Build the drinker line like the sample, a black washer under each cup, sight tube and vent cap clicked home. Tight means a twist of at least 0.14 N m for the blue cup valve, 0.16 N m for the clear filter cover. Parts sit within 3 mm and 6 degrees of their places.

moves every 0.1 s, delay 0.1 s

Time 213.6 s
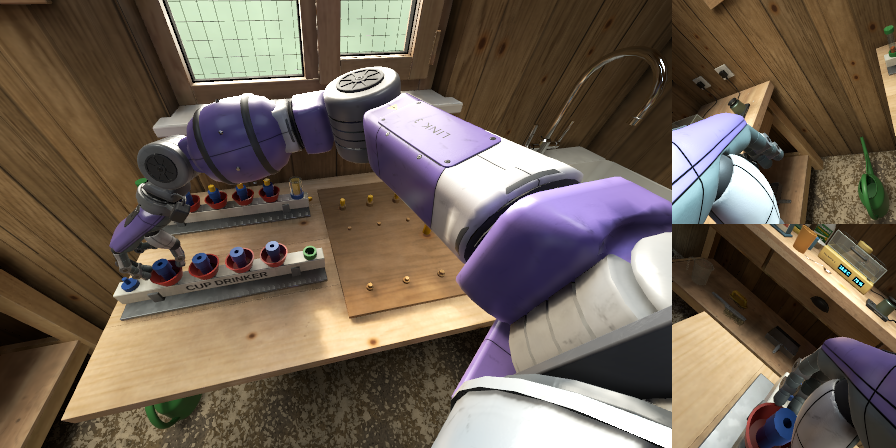C544 R416593318500600500407500463042t515518624i524574625m506574625r490540566e510528331 L381532223500600500569500428096t515512623i521394624m504394625r487393622e408524143 E456544

hold
R496497498t500501500
R491495495
R490496486e489492495
R490499479
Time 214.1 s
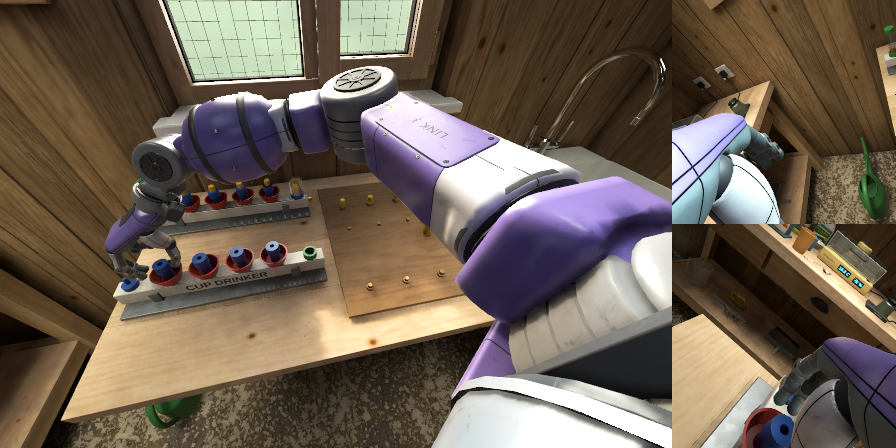C544 R414592317500600500407500463040t515519624i524574625m506574625r490540566e508528331 L381532223500600500569500428096t515512623i521394624m504394625r487393622e408524143 E456544

R482499482
R473500493t502507500
R476500509t499508499
R488501522t497507499
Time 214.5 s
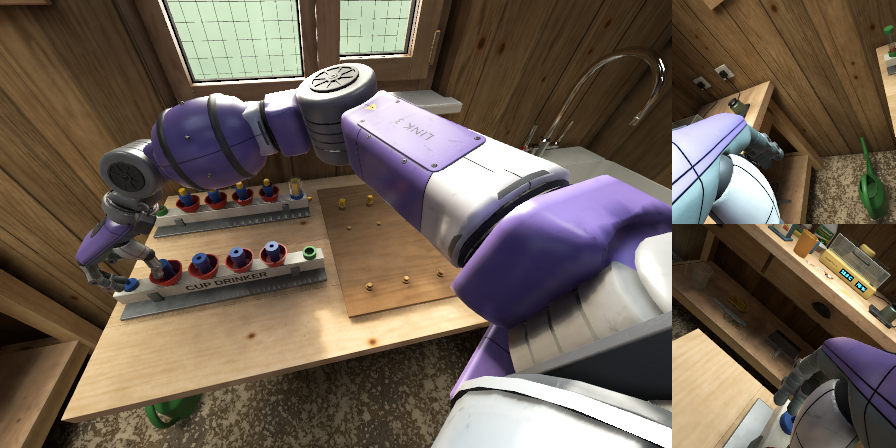C544 R407592311500600500407500463043t518516625i524574625m506574625r490540566e500527327 L381532223500600500569500428096t515512623i521394624m504394625r487393622e408525143 E456544

R507501524t498502500
R520499518t499498500
R517493513
R510487506t502492501e509490505
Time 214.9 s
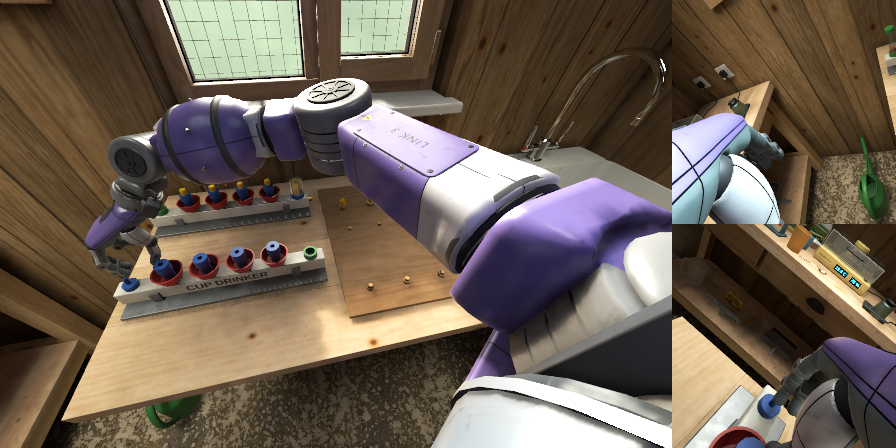C544 R408592319500600500407500463033t514526623i524574625m506574625r490540566e502530328 L381532223500600500569500428096t515512623i521394624m504394625r487393622e408524143 E456544

R514490496e514488507
R522499489t500498500e520489509
R517510491
R507515497t500501500
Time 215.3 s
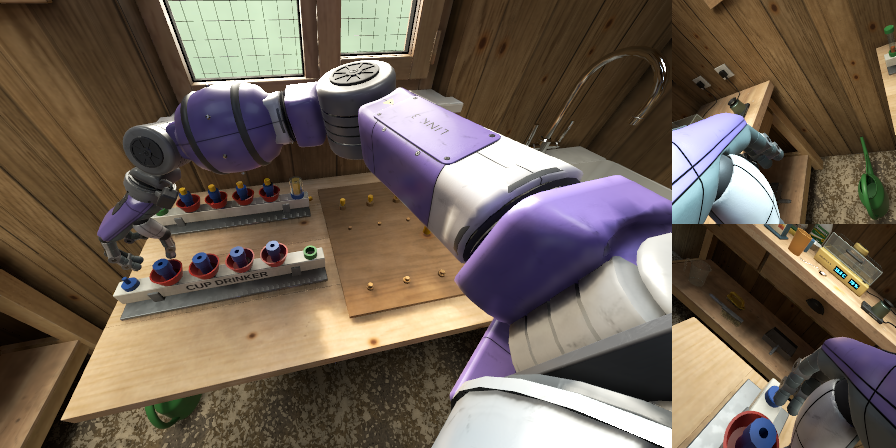C544 R415589319500600500407500463041t515519624i524574625m506574625r490540566e509526331 L381532223500600500569500428096t515512623i521394624m504394625r487393622e408524143 E456544

R501514499
R499505500
hold
hold
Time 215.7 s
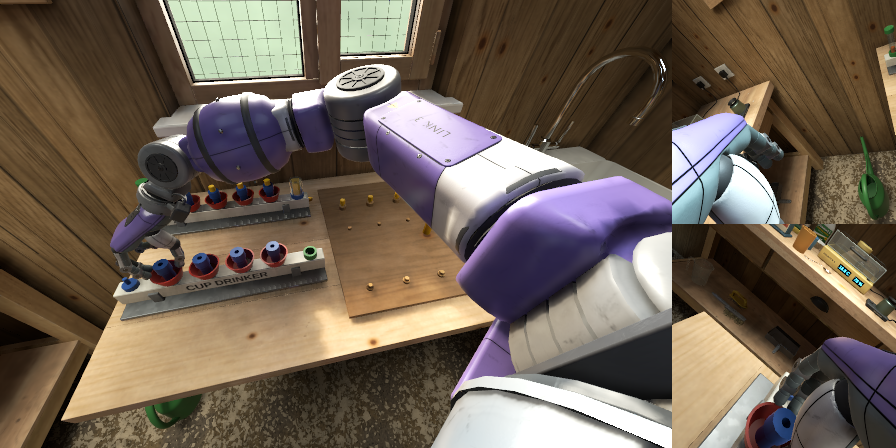C544 R416593318500600500407500463040t515519624i524574625m506574625r490540566e510528331 L381532223500600500569500428096t515512623i521394624m504394625r487393622e408524143 E456544

Rt500502500i500498500m500497500
Rt500505500i500496500m500495500
Ri500496500m500495500
Rt500504500i500496500m500495500
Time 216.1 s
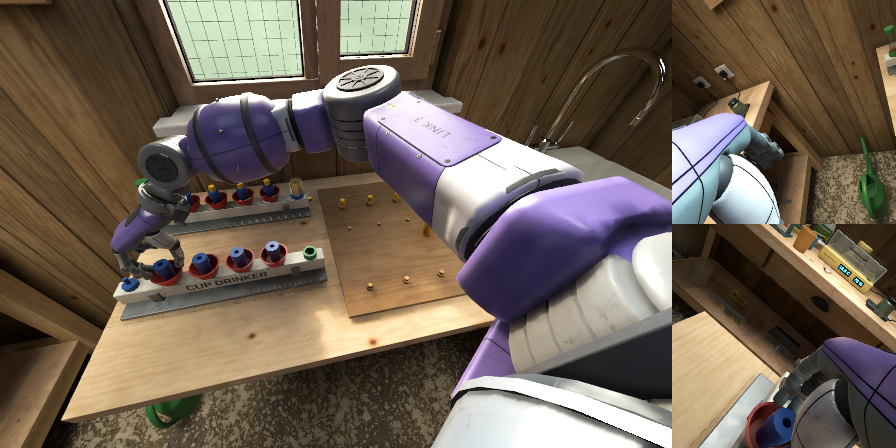C544 R416593318500600500407500463036t515521624i524573625m506572625r490540566e510528331 L381532223500600500569500428096t515512623i521394624m504394625r487393622e408524143 E456544

Rt500504500i500496500m500495500
Rt500504500i500496500m500495500
Rt500504500i500496500m500495500
Rt500504500i500496500m500495500
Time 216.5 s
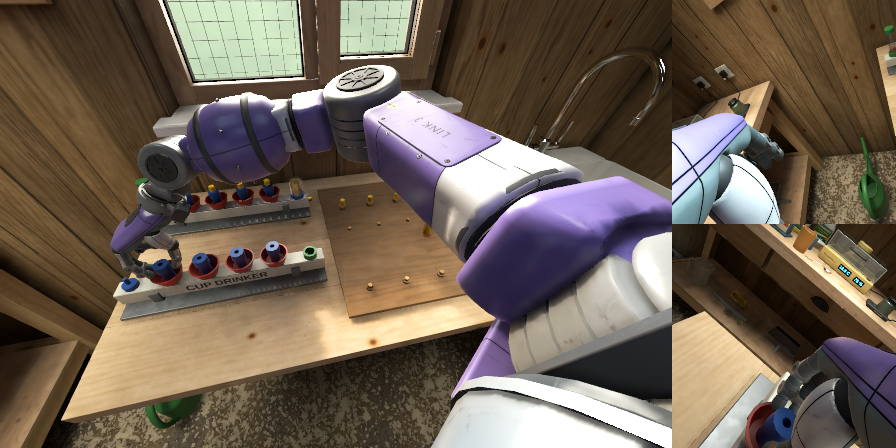C544 R416593318500600500407500463025t515526624i524568625m506566625r490540566e510528331 L381532223500600500569500428096t515512623i521394624m504394625r487393622e408524143 E456544

Rt500501500i500496500m501500500
Rt500499500i500496500m500500499
Rt500501500i500501500m500498499
Rt501513497i499496499m500492498r500500499
R500500500t502522493i498491497m500488496r500500497
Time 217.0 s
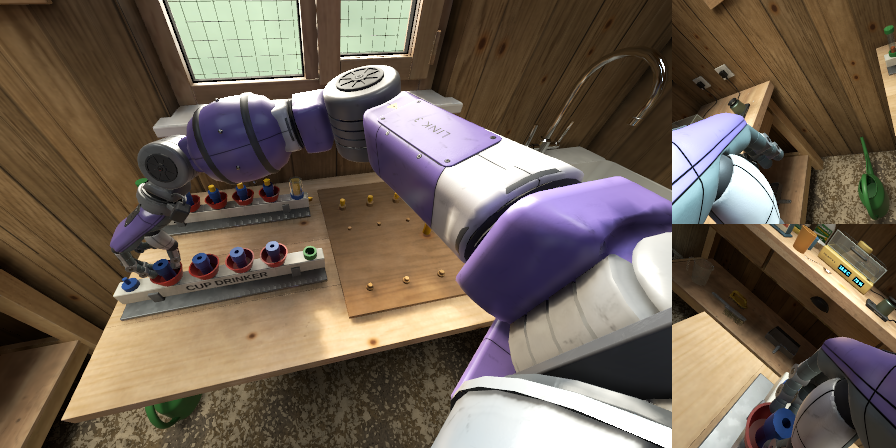C544 R416593318500600500407500463022t515527625i524564625m506564625r490540566e510528331 L381532223500600500569500428096t515512623i521394624m504394625r487393622e408524143 E456544

Rt502523492i498489496m499488495
R500500500500501500500m499487494r500500497
R500500500500506500500t501522493i499489497r500500497
R500499500500512500500t501521493i499490497m500488495
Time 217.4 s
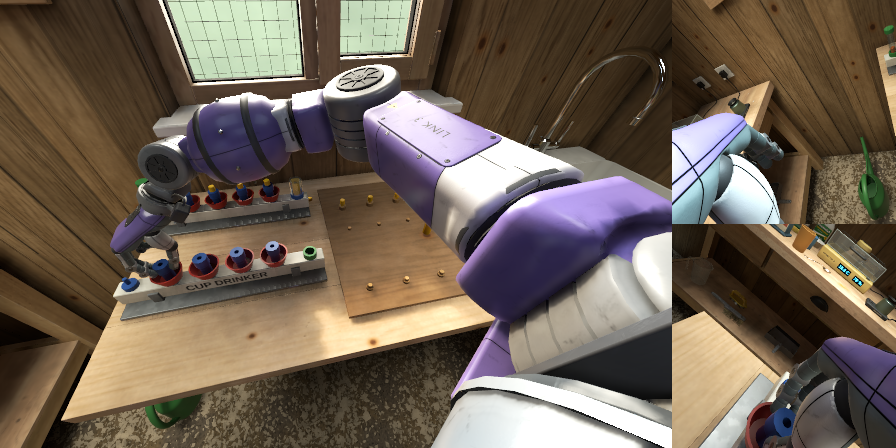C544 R416593318500600500407500464018t516530624i523563625m506563625r490540563e510528331 L381532223500600500569500428096t515512623i521394624m504394625r487393622e408524143 E456544

R500499500500516500500r500500497
R500500500500517500500
R500500500500517500500i498491497r500501497e498481497
R500499501500516500500
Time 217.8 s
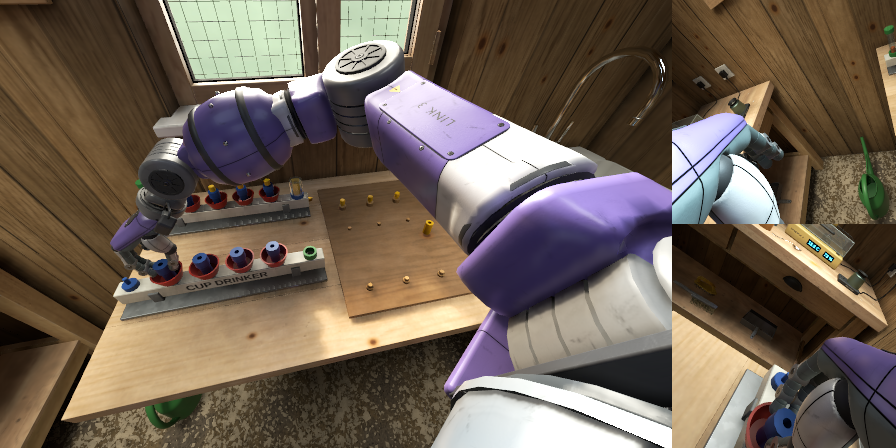C544 R416593318500600500401500487018t514530624i524562625m507563626r490540559e510522331 L381532223500600500569500428096t515512623i521394624m504394625r487393622e408524143 E456544

R500499501500516500500
R500500501500517500500t505523492m499486494r500501498e494486495
R500500501500517500500t506526491i498490497m499484493
R500500502500517500500t507529489i498489496m498482492
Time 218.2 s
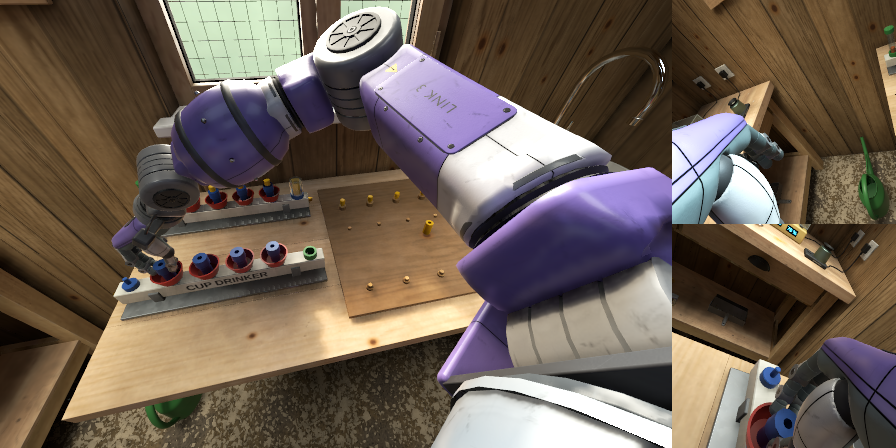C544 R416594317500600500401500510018t512530624i524562625m507564626r490542557e508516329 L381532223500600500569500428096t515512623i521394624m504394625r487393622e408525143 E456544

R500499502500517500500t508530488i498488496r499501499
R500499502500517500500e493495496
R500499502501518500500t509530488
R500499502501517500500
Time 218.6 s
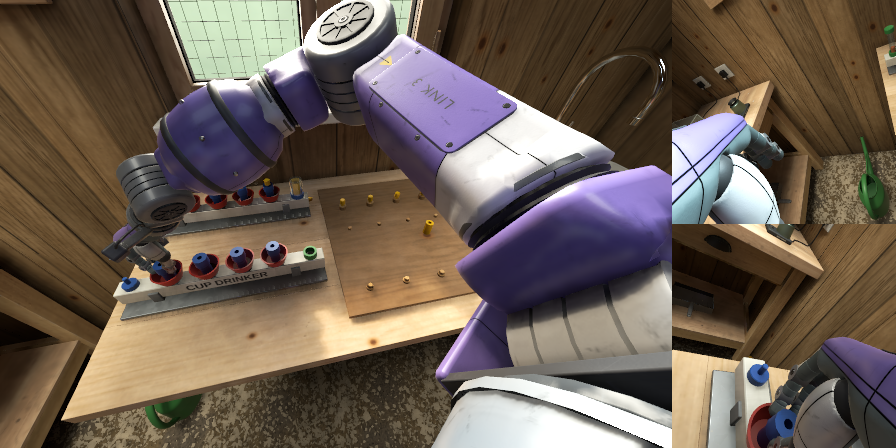C544 R416593317500600500406500533017t512530624i524560625m505564626r489543556e506513328 L381532223500600500569500428096t515512623i521394624m504394625r487393622e408524143 E456544

R500499502500513500500
R500499502500509500500
R500499502500507500500t512530488m501483492
R500499502500506500500
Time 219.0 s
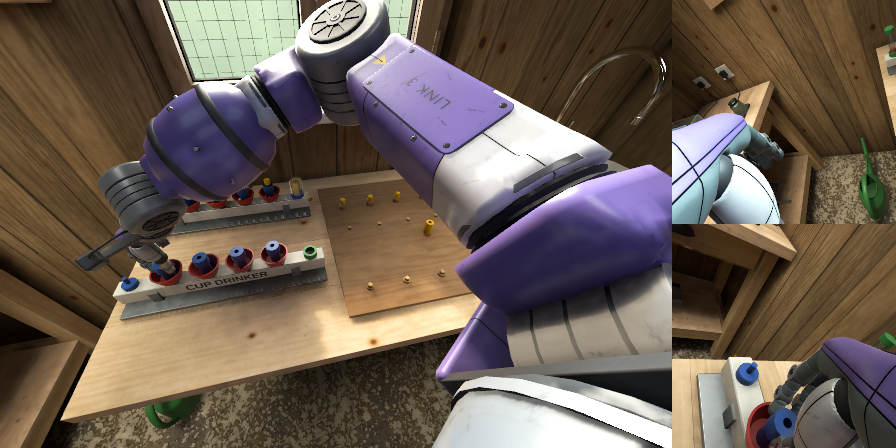C544 R416593317500600500412500548016t510531624i525560625m504562625r489543555e504513327 L381532223500600500569500428096t515512623i521394624m504394625r487393622e408524143 E456544

R500499502500506500500
R500499501500506500500
R500499501500506499500
R500500500500498500500t514530487
